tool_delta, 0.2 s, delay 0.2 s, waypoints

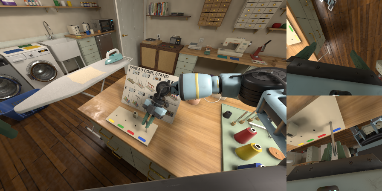R 13 451 273, -44 78 -44, 71 0 -70, 17. L -415 254 94, 0 100 0, -86 0 -51, 110. Base. Camera 565, 0 67 74, 100 0 0

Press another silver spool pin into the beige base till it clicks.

R503501497500500500509 L500500500500501500500 B500500499
